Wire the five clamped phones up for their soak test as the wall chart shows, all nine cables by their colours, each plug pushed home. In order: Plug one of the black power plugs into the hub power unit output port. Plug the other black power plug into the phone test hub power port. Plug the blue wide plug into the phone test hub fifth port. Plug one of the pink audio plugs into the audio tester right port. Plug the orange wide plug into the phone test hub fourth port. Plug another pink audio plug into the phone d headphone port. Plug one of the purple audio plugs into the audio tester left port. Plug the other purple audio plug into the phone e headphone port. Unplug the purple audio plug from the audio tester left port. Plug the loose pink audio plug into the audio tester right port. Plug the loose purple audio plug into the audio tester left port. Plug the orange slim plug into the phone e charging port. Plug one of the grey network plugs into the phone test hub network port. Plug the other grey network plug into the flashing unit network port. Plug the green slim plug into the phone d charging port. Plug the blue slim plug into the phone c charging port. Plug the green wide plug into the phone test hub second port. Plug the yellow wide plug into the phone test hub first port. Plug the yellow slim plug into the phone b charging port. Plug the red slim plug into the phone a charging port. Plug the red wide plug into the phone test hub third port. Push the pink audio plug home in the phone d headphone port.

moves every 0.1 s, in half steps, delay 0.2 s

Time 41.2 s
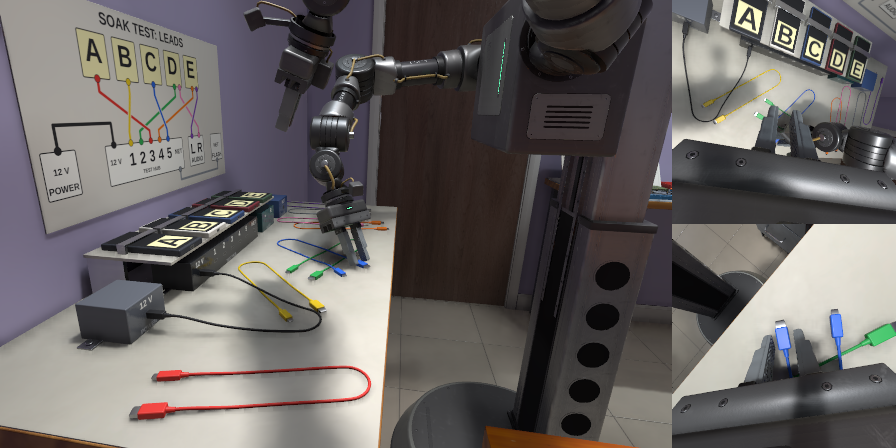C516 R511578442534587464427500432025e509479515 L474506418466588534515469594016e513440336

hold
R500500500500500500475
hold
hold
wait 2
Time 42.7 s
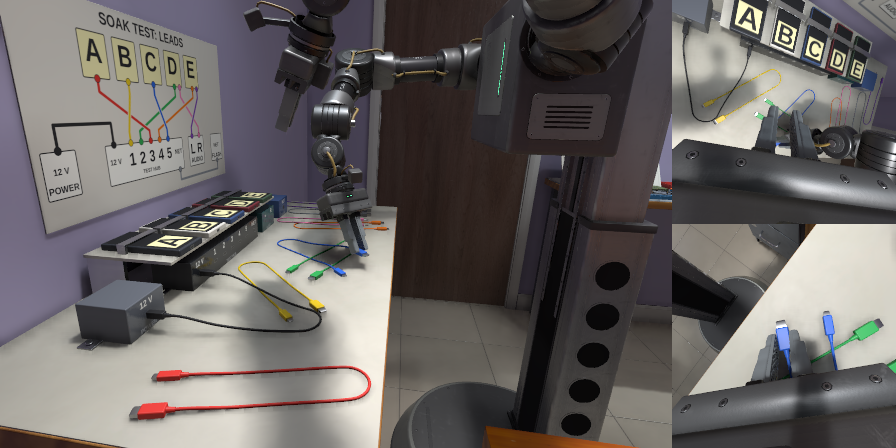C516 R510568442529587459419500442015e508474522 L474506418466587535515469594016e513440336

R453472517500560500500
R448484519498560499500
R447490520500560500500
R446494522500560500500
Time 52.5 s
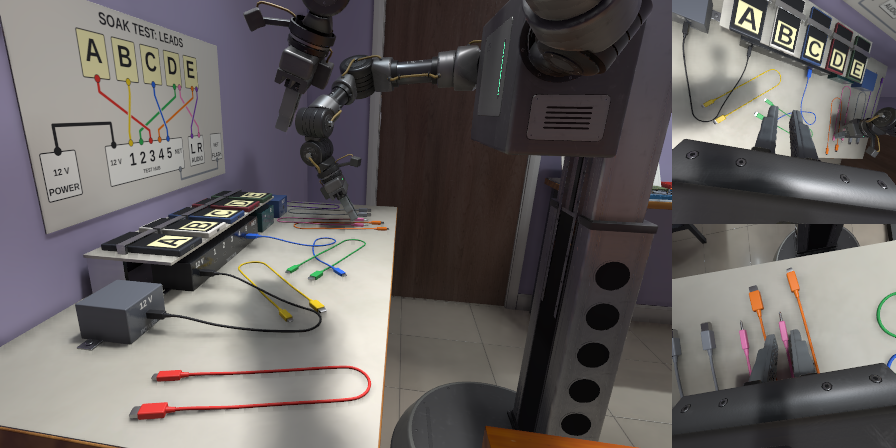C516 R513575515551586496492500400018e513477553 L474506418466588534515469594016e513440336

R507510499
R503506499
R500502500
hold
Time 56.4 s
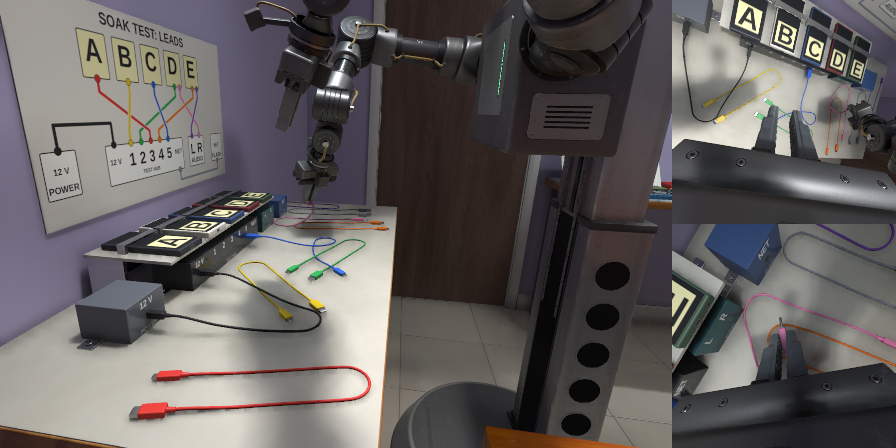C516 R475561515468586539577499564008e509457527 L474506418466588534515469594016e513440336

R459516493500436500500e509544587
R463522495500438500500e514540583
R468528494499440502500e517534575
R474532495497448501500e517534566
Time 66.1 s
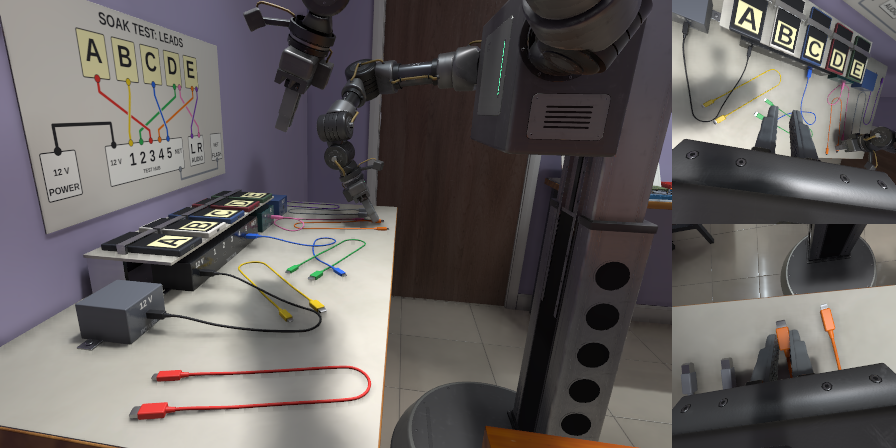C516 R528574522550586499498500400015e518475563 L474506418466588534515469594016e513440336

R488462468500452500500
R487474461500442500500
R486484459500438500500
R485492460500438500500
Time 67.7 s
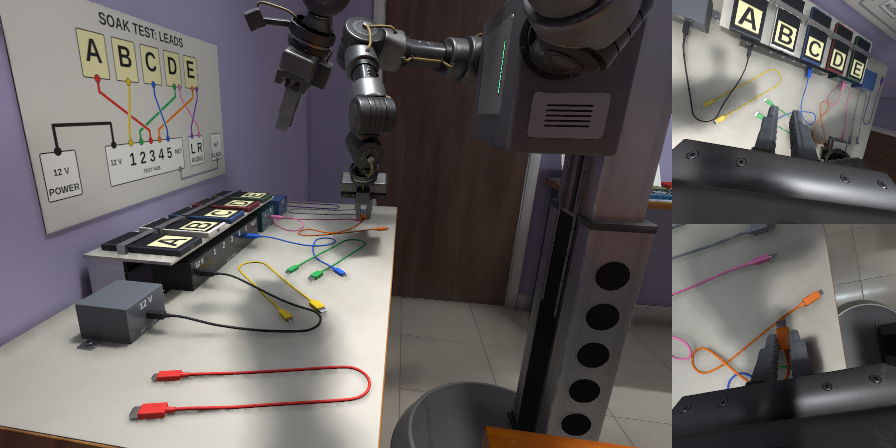C516 R515566492501586550600500500015e511461498 L474506418466588534515469594016e513439336

R481498454499438502500e504526480
R480498456500438500500e501538494
R478502455500440500500e499534497 Le502500501
R474498456498438499500e500520500
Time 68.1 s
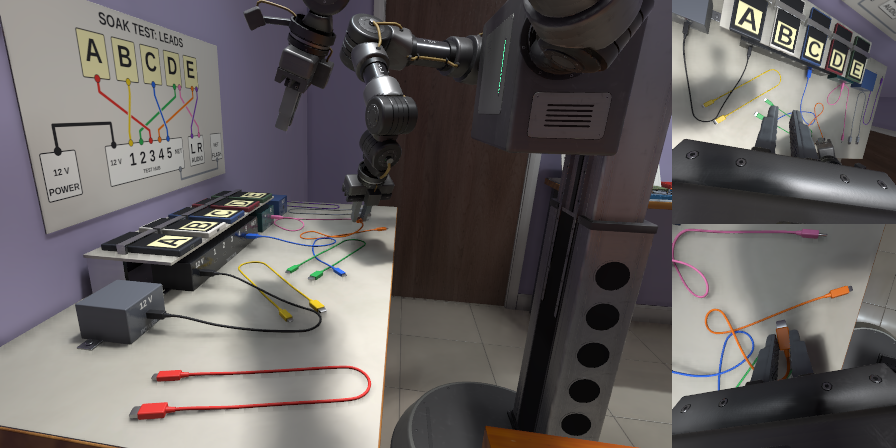C516 R511566482477587545589500546015e513464493 L475506418466588534515469594016e513440336

R472496455497438501500e502510496
R473498453500438500500e500508500
R467494455501440503500e499490502
R463496460500440500500e498478510
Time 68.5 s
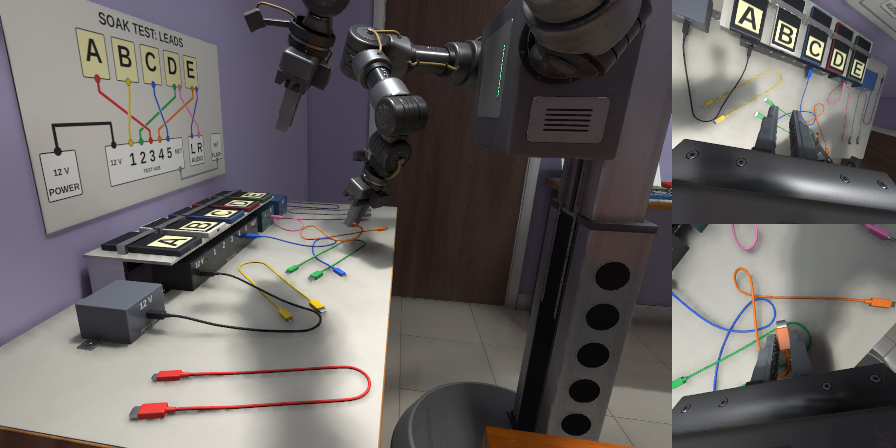C516 R506565474462587533565500576015e513467493 L474505418466587534515469594016e513439336

R454490465500438500500e494472524
R443488470500444500500e490476537
R427484477499456502500
R409484477497472501500e488492552
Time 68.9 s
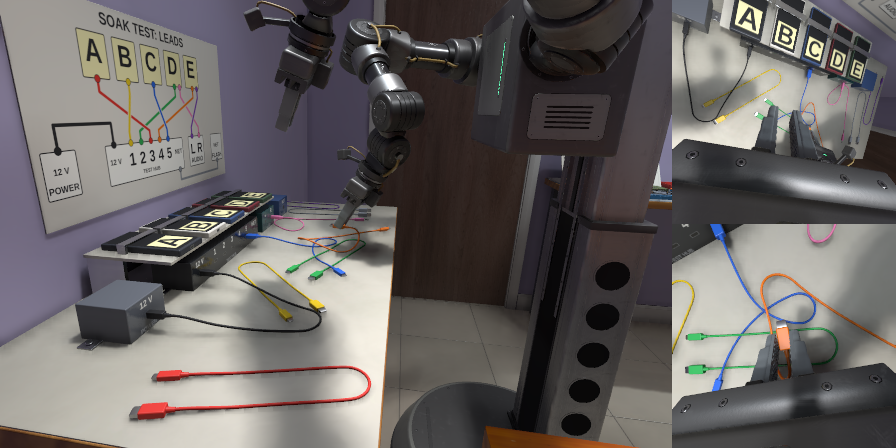C516 R495563466452587514526499597015e512463496 L474506418466587534515469594016e513439336

R394486477498486499500e488518547
R386492480e490534533
R382496480e495540517
R385510482e498548499
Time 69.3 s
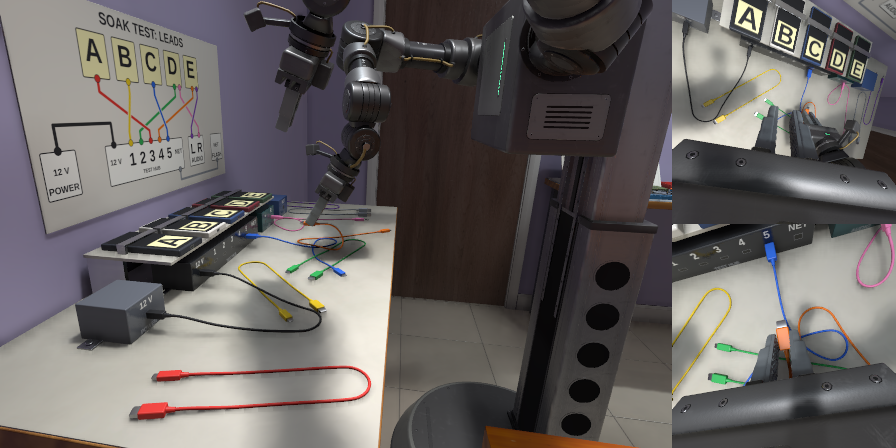C516 R477561462451587509517500599015e510464505 L474506418466587534515469594016e513439336

R393524485499500502500e502560486 Le499500502
R417538490e505564483
R445542495
R470540498
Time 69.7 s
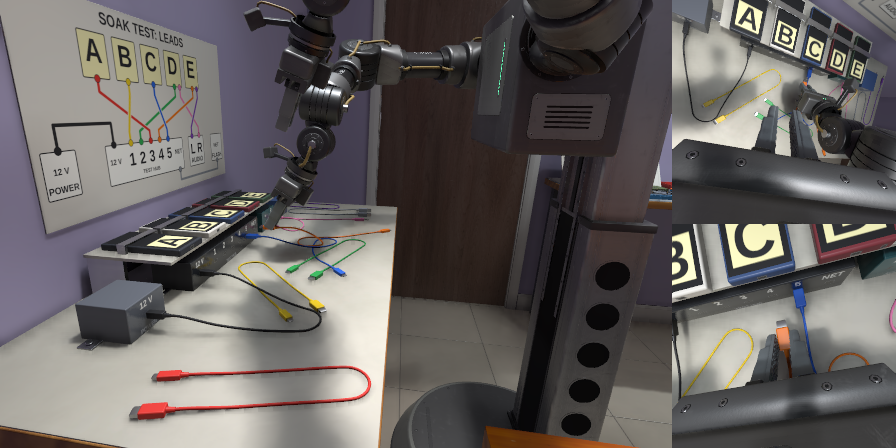C516 R455566459451587509517499599015e510475503 L474506418466588534515469594016e513439336

R485534500
R494524499e503528497
R497510501
hold
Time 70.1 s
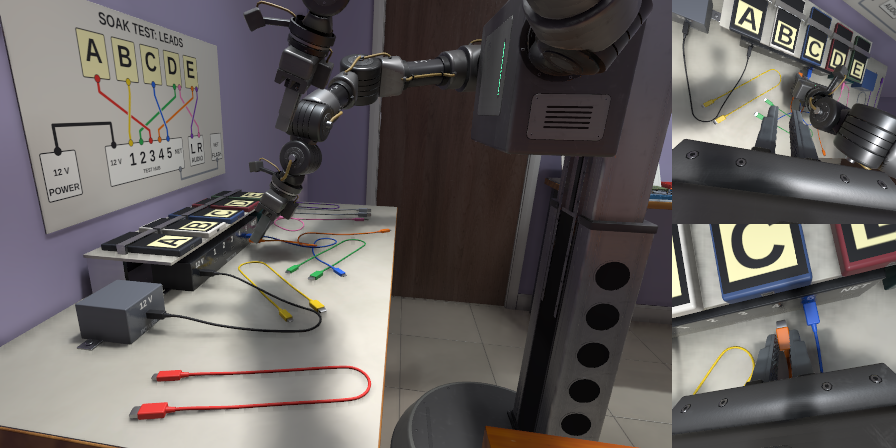C516 R451571459451586509517500599015e511482500 L475506418466588534515469594016e513439336

hold
hold
R496500500500500500492
R491500500500500500492
R488500501500500500492
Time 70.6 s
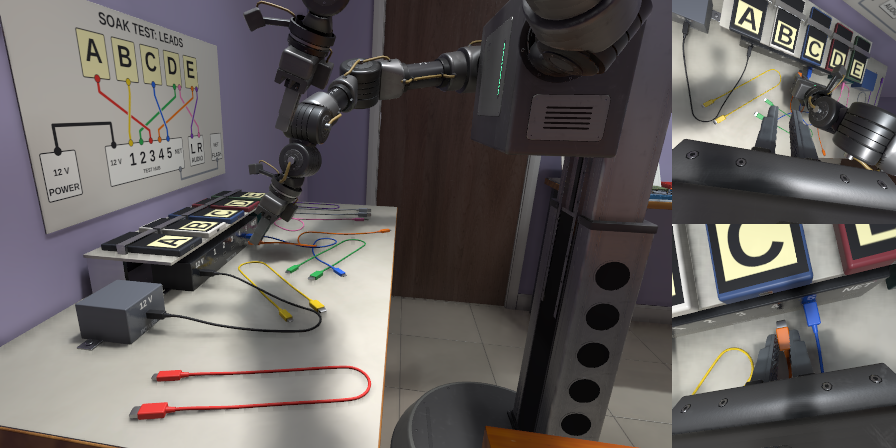C516 R451572459451586508517500599015e511483501 L474506418466588534515469594016e513439336

R487500501
R488500501
R488500503
R488500503
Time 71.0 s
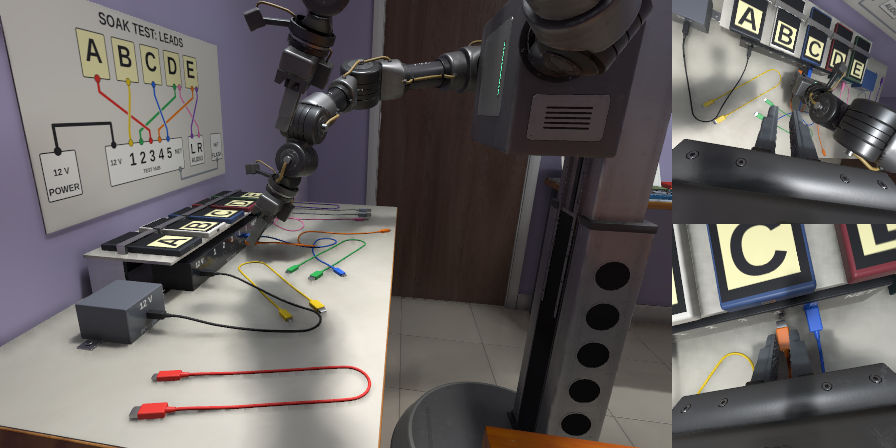C516 R449572459451587508517500599015e512483499 L474506418466588534515469594016e513439336

R486500502
R486500502e503512499
R481500504e502514501
R476500505
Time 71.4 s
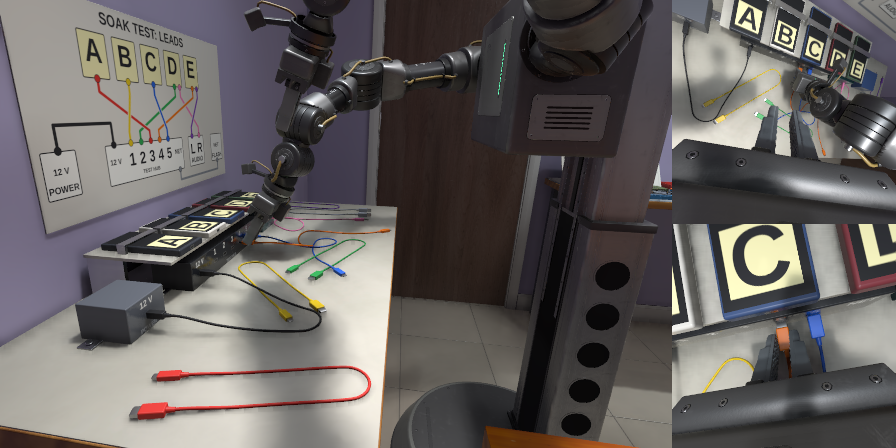C516 R447572460451587509517500599015e512484498 L475506418466587534515469594016e513439336

R474500504
R476500505
hold
hold
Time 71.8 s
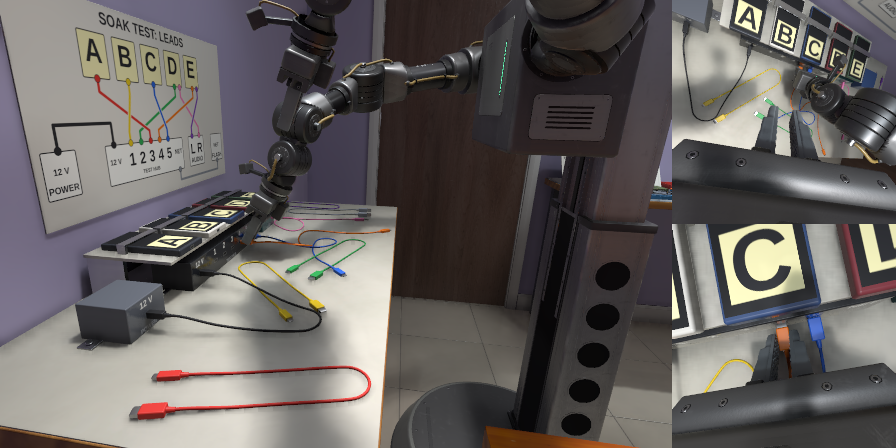C516 R447572460453588509517499599015e512485498 L475505418466587534516469594016e513439336

hold
hold
R491500500
R500500500498502504510
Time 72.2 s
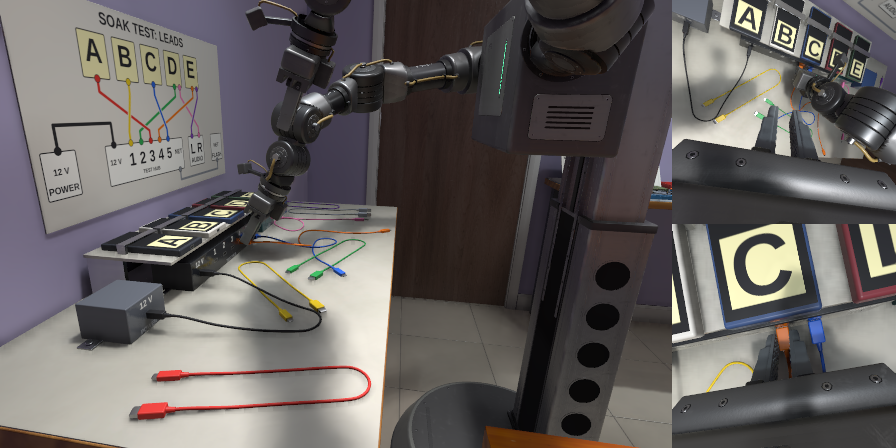C516 R446572460452587509517500599015e512485498 L475505418466587534515469594016e513439336

R502500501498500504506
hold
hold
R503496499
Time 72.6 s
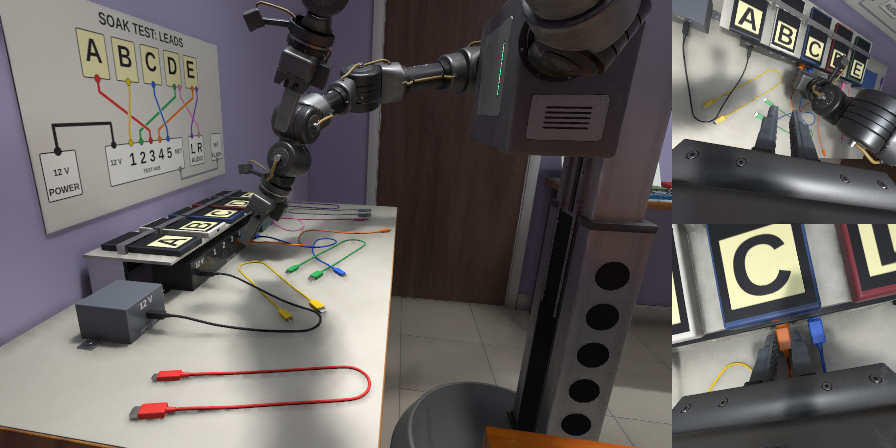C516 R446572460451587508517500599021e512485500 L474506418466588534515469594016e513439336

R508486497
R516474498500502500497
R529462508500508500500
R540456522500518500500
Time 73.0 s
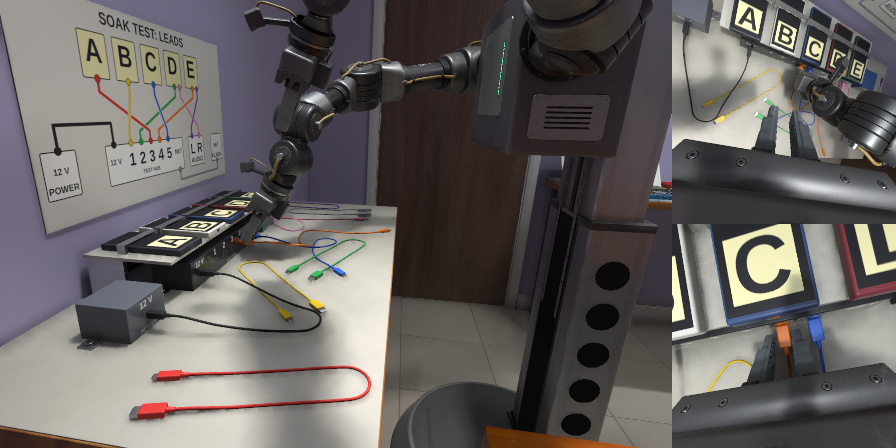C516 R447570460451587508517501599018e511483501 L474506418466588534515469594016e513439336

R546460540500536500500
R545474551501550498500
R541488560501560498500e502492486
R540496562501562498500e503484479
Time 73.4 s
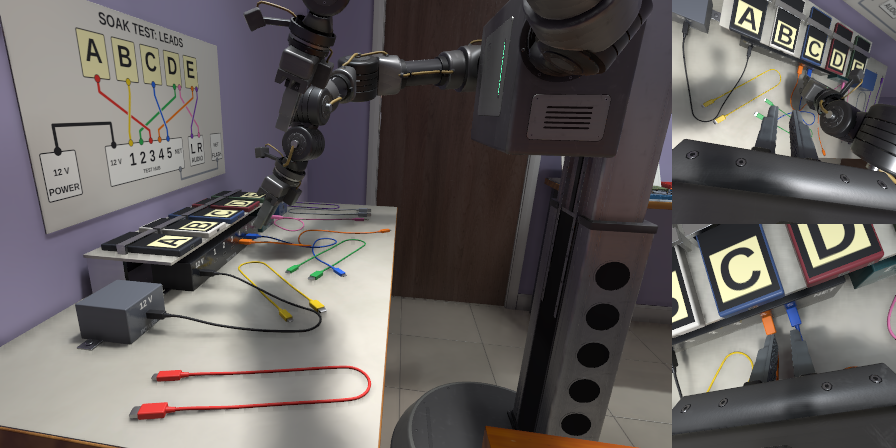C516 R457562468454587521542501591018e510479505 L475506418466588534515469594016e513439336

R540498562500562500500e501480478
R541498560500562500500e502474481
R539496559501560498500e501472478
R538494558501562498500e502470481
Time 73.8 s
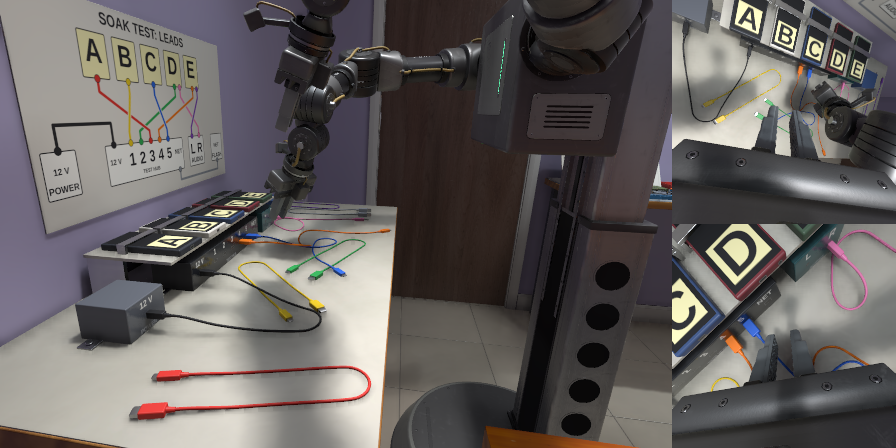C516 R465561480467587537575501566018e510475502 L474506418466588534515469594016e513440336

R537498554501562498500e503478484
R538498552501560498500e503480488 Le500500500
R538496552501560498500e502482496 Le500496500
R539496550500560500500e498484505
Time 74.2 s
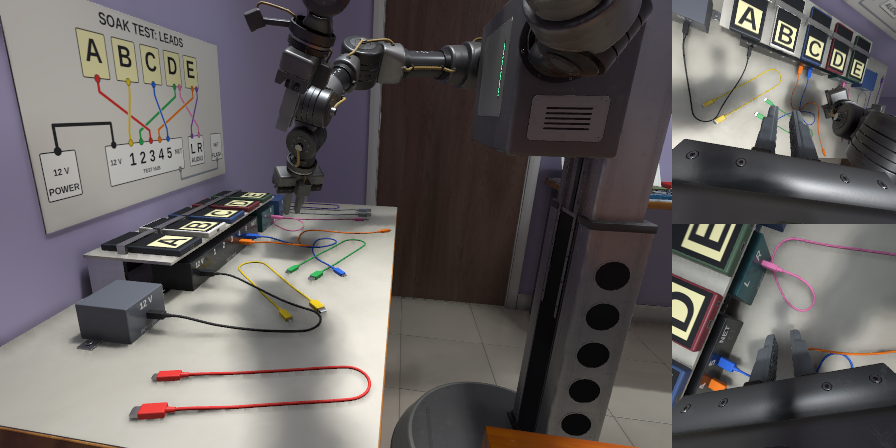C516 R471561489483587547594500534018e511470499 L474506418466588534515469594016e513439336

R540498548500562500500e498490510 Le499502502
R538498547500560500500e496490520
R538500547501560498500e492496527
R536494547501560498500e492492534
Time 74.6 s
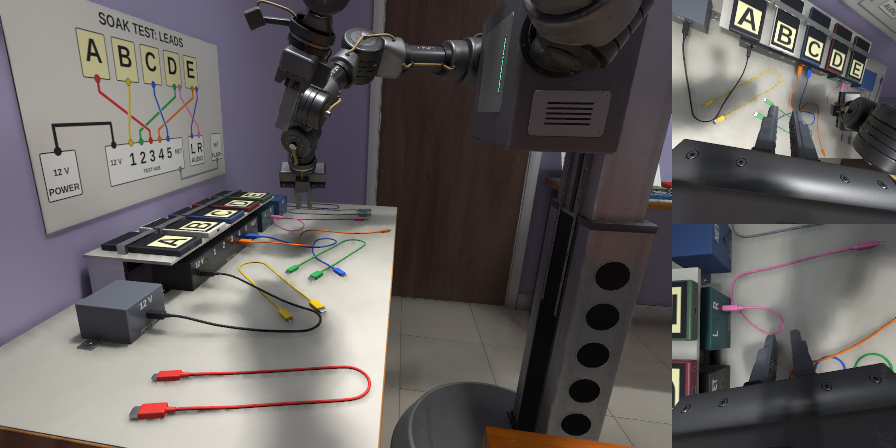C516 R479561499503587549600500493018e510468502 L475506418466588534515469594016e513440336

R537498545501560498500e493496536
R537498545500560500500e492490549
R537496545500560500500e494484554
R537496545500560500500e496478559
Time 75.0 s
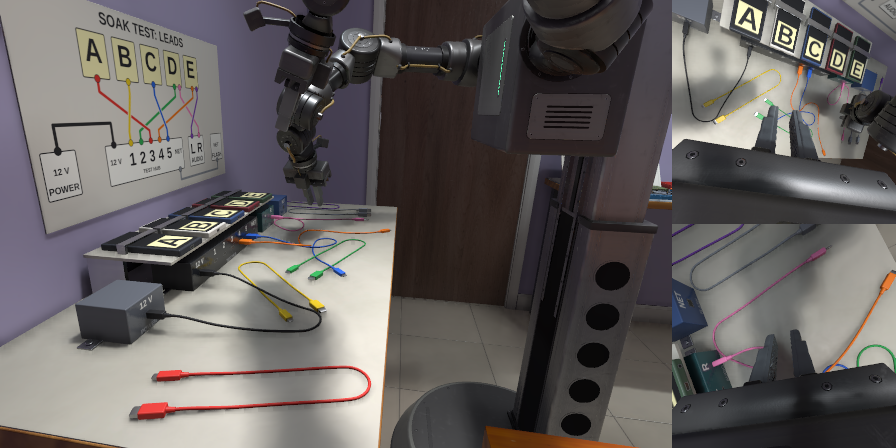C516 R486560508523587544588500453018e509466509 L474506418466588534515469594016e513439336

R537498545500558500500e498478565
R538496543500558500500e500480568
R537496545500560500500e503484582
R537498545498562499500e507494597
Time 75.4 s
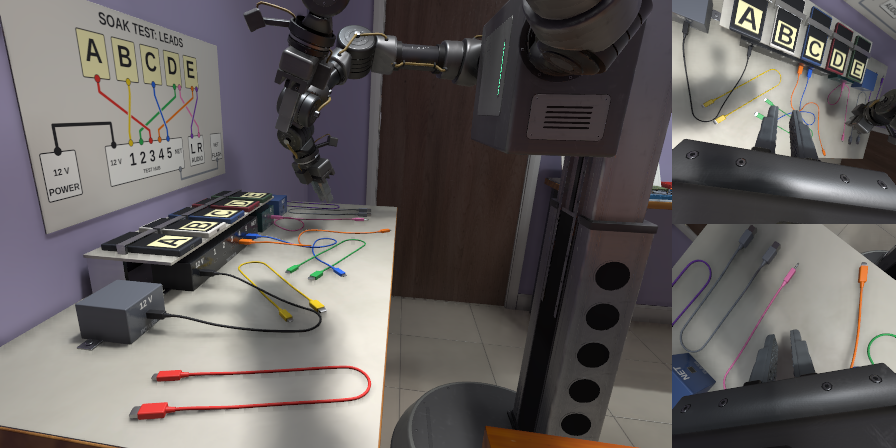C516 R494559518540587530558501419018e508462522 L474506418466587534515469594016e513439336

R539500546498560499500e513500604
R541506546498560499500e520510612
R543514541500560500500
R544522535500556500500
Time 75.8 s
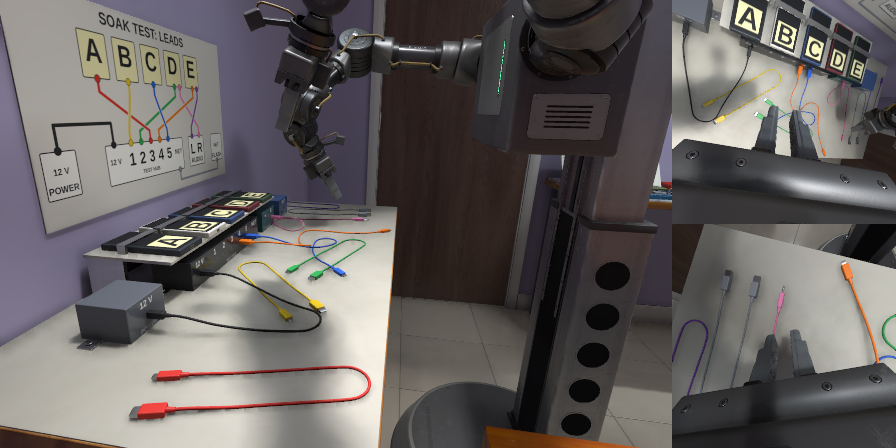C516 R501560526548587512525500403018e511461543 L474506418466588534515469594016e513439336

R537530521500542500500
R528532510500526500500
R515522500
hold
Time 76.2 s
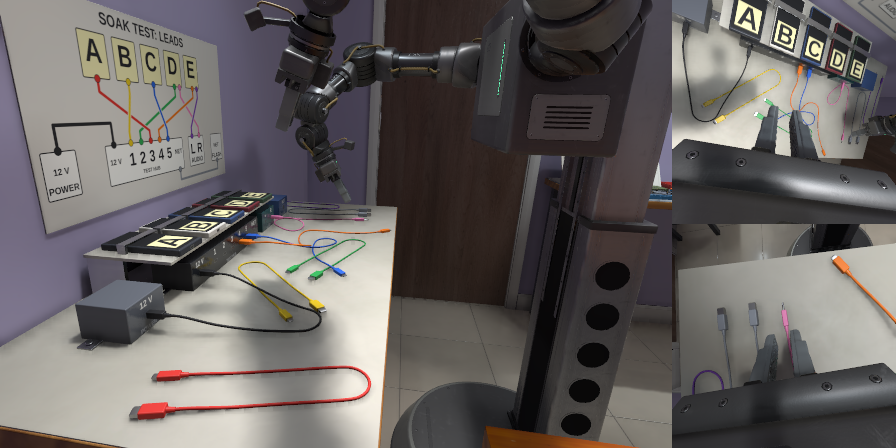C516 R509565531550587497495500400018e516467560 L475506419466588534515469594016e513439336

hold
hold
hold
R509514500498500499500
